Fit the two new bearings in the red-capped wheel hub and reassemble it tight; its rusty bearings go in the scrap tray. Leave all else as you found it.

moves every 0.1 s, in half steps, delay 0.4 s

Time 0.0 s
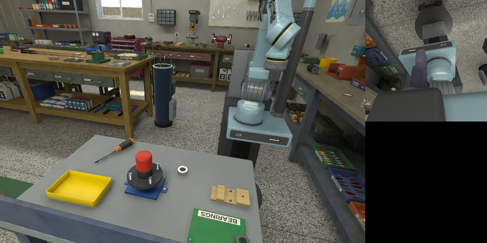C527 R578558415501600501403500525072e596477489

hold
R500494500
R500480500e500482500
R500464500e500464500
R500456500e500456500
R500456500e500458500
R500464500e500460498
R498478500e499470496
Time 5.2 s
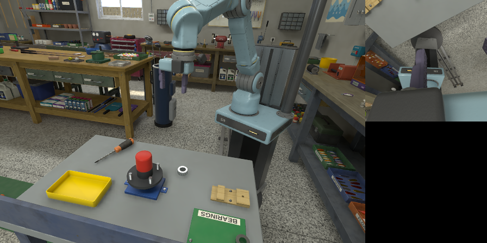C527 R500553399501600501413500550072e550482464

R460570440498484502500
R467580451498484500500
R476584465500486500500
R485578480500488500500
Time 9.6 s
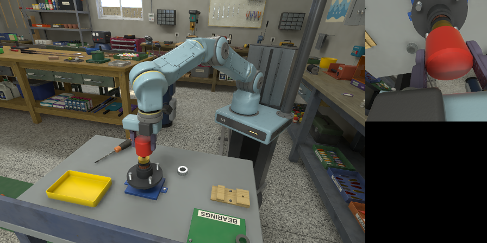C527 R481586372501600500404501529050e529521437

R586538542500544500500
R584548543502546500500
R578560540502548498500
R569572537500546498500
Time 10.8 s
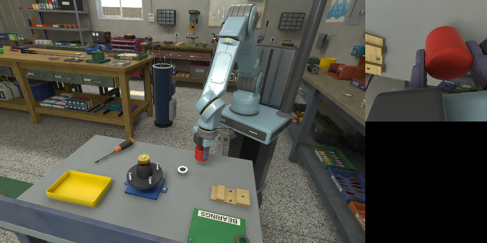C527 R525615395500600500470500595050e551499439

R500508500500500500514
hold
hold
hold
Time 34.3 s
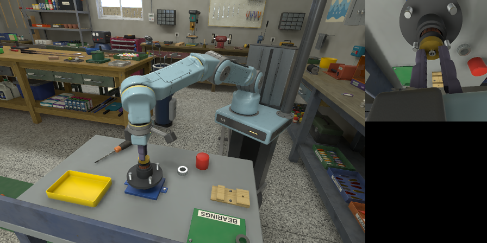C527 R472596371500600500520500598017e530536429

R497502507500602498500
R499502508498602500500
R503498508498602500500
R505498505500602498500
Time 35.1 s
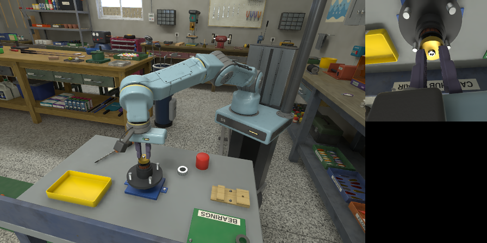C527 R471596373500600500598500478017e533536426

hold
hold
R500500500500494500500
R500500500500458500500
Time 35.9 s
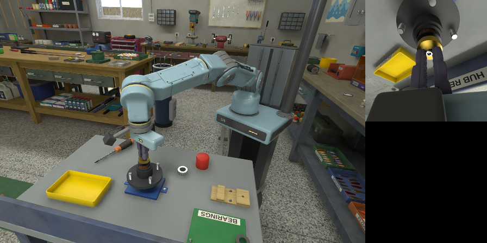C527 R472596373500600500577500436008e535536425

R500498498500394502500
R500498498500394502500
R502498498502394502500
R502498498502394502500
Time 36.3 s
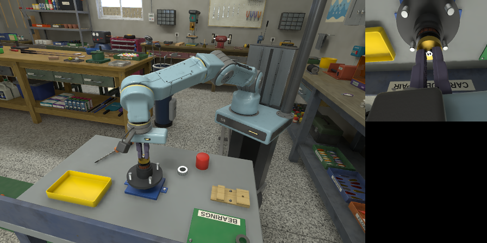C527 R472596373500600500600500503008e533536427

R502498500500392502500
R502498500500392502500
R502498500500394502500
R502498502500394502500
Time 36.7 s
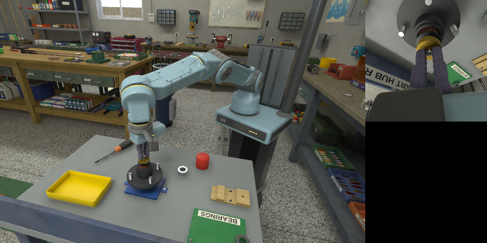C527 R472596372500600500567500574008e531535428

R502498502500394502500
R502498502500392502500
R500498502500392502500
R500498502500394502500
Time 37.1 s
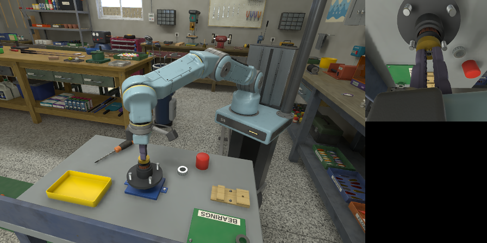C527 R473596372500600500491500600008e530533430

R500500502500394502500
R500500502500396502500
R498500502500396502500
R498500502500396502500
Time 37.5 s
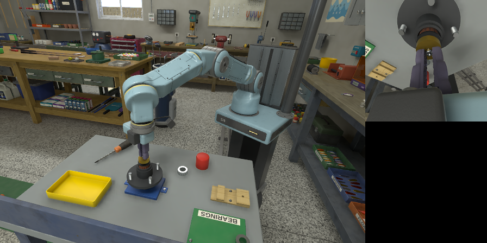C527 R474596372500600500422500562008e528531432

R498500502500398502500
R498500502500398500500
R498500502500398500500
R496498503500400500500
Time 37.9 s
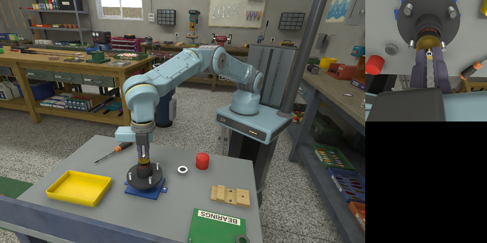C527 R474596373500600500401500487008e526530435

R496496501500400500500
R496498501500408500500
R498498502500444500500
hold
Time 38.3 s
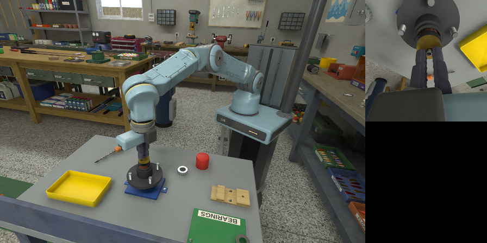C527 R474596374500600500439500421008e524530437

R500498500500498500500
hold
hold
R500504500
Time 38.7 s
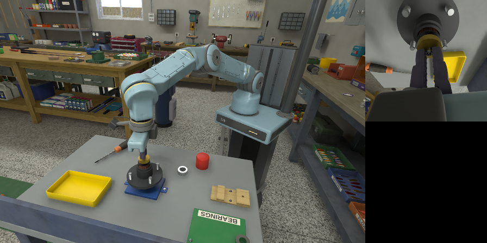C527 R473595374500600500497500400008e522530438

R500506500500500500539
hold
hold
hold
hold
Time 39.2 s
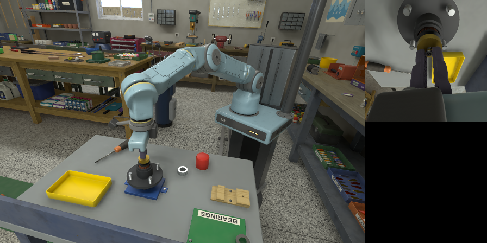C527 R473595374500600500498500400008e522530438

hold
R500500502
R502502512
R502502522
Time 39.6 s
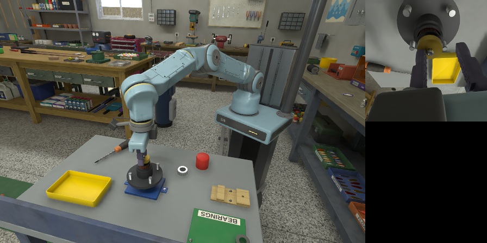C527 R473596374500600500498500400045e522531438

R500508522
R500514514
R502516500
R500510490
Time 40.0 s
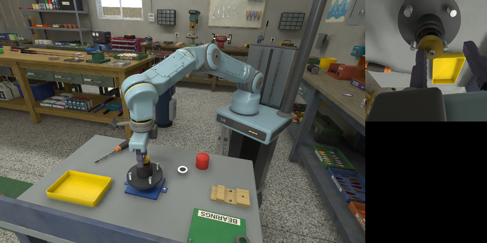C527 R473596375500600500498500400048e522529439

R499506492
hold
R500500500
R500500500500500500460
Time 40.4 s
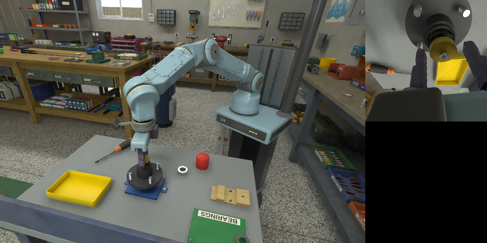C527 R473598378500600500498500400048e521527442

R500500500500500500460
R500500500500500500460
R500500500500500500463
hold
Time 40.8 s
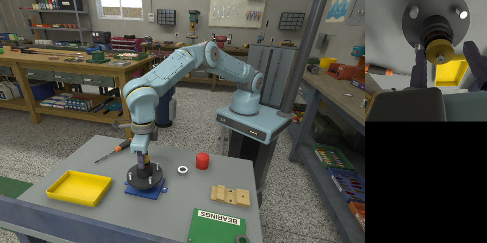C527 R473599377500600500498500400048e521528441

hold
hold
hold
R500480500
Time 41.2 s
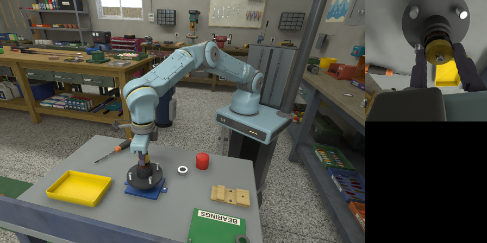C527 R473599377500600500498500400034e521528441

R504464497500504500500
R524466488500518500500
R547484476500536500500
R569510464500554500500
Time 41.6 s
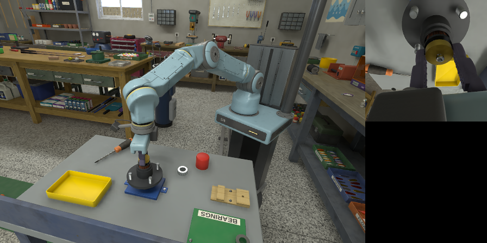C527 R473599377501600500498500400033e521528441

R582534458500566500500e547482466
R582556456500572500500e548496458
R578570457500574500500
R563586463500574500500
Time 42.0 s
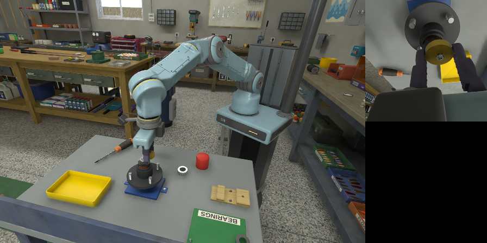C527 R480593374500600500478500402033e525524440

R551594467498576500500
R533588476498566500500
R516574485500550498500
R505552493500530498500
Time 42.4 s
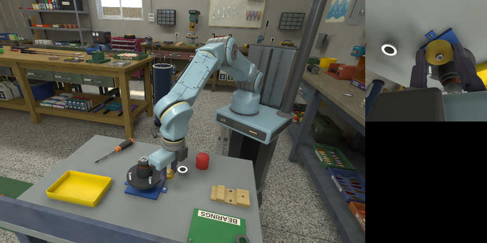C527 R498607364500600500431500428033e535523431

R502528498
R500510500
R500506500500500500514
hold
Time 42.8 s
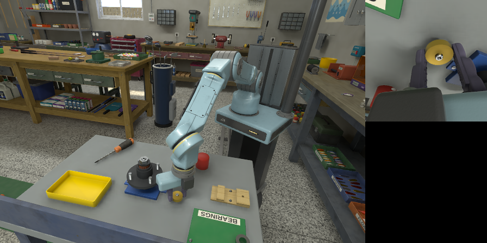C527 R504625360500600500406500465033e539533423

hold
R500500500
hold
hold
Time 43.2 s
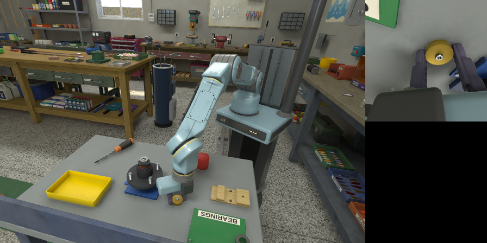C527 R504628360500600500406500467037e539536422

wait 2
R507496503
R511488504
R509472503
R502456502500502500500
R494436503500514500500
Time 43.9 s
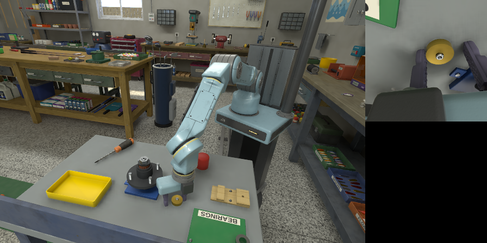C527 R504627360500600500406500467048e539536422

R487418504500528500500
R471414509500536500500
R454418516500538500490
R439428526500538500500
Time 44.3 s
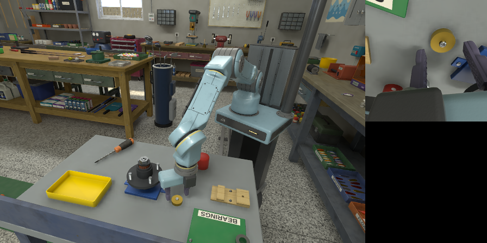C527 R505620361500600500405500469048e540530424

R432440530500538500500
R426456532500536500500
R424474533502534500500
R438496527502528500500
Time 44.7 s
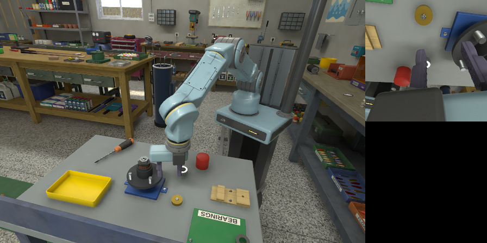C527 R497602363500600500400500495040e541523427

R458516515500520500500
R477530508
R490532504500504500500
R494524501
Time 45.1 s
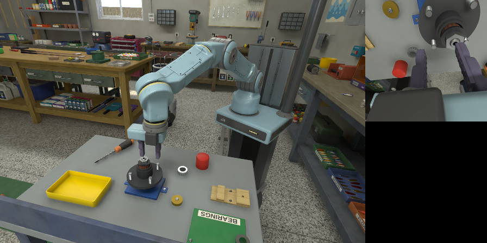C527 R481593370500600500403500522038e534524431

R490512504
R492506503
hold
hold
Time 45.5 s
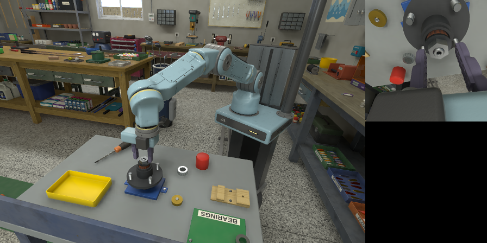C527 R477599372500600500404500529038e531529431

hold
R498500500500500500462
hold
hold
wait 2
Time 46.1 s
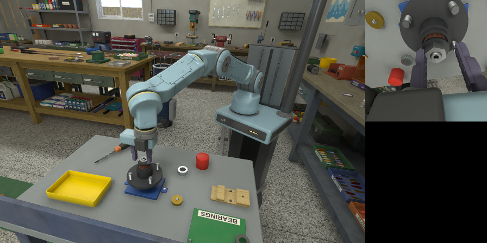C527 R476600372500600500404500529038e530531431

hold
R499500504500476502500
R499500508500434502500
R500500510500402502500
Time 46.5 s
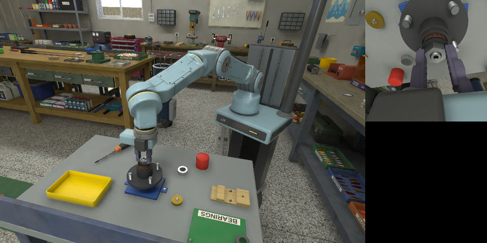C527 R476600372500600500404500529024e530531431

R498500512500392502500
R496500511500392502500
R493500509500394502500
R491500508500398502500
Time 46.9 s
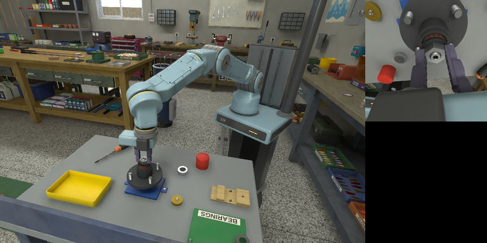C527 R476600373500600500400500506024e529529432

R489500506500398502500
R488500504500398502500
R488502502500400502500e477514518
R490502500500412502500e469520523
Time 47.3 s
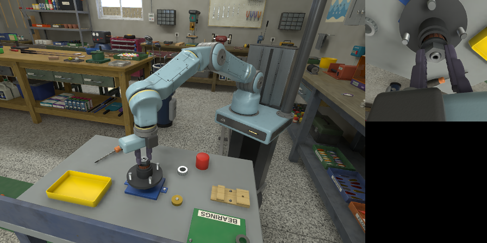C527 R475600375500600499427500432024e526528437

R492502499500448502500e480516515
hold
hold
R498502500500500502513
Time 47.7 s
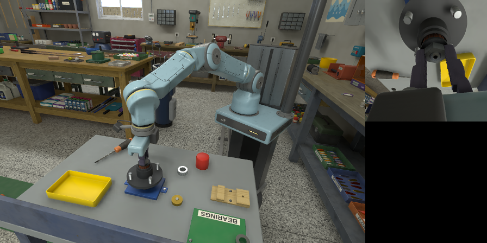C527 R473600376501600500495500400024e521530440

R497502505
R499500506498506500500
R507498505498540500500e510480500
R513500504500576500500
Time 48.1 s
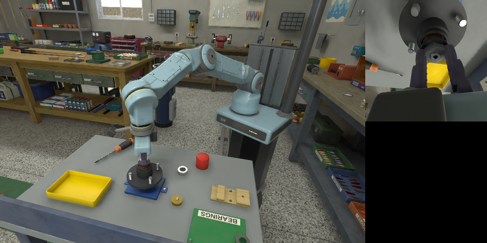C527 R473600376501600500518500402024e519532442

R516500499500592500500
R513500496500596500500
R513498494498598500500
R514500489498600498500
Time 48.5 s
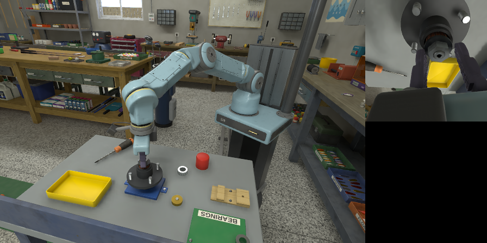C527 R473600377500600499506499400037e519529442

R510498488500600498500
R508500485500602500500
R505500483500604500500
R501500484500606500500
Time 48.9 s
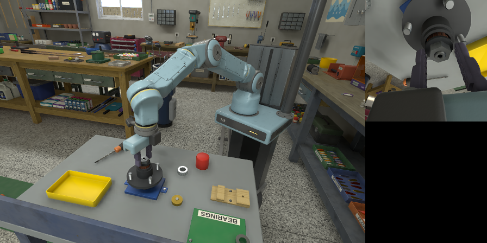C527 R476600377499600500438499422037e523526440

R497500482500610500500
R493500483500612500500
R489500486500612498500
R488502490498612498500
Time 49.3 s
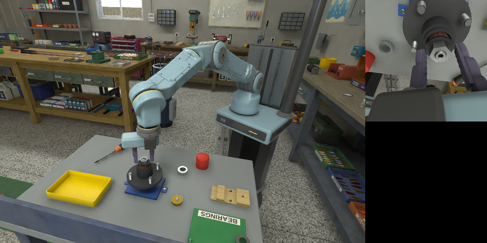C527 R478600374500600500401499488037e527527436

R485500496500612500500
R486498500500594500463
R492502501500550500500
hold
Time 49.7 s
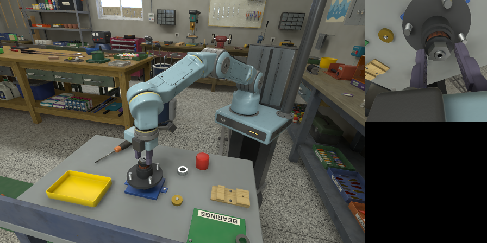C527 R476600370500600501425499567037e529533430

hold
hold
hold
R502500498500482500500
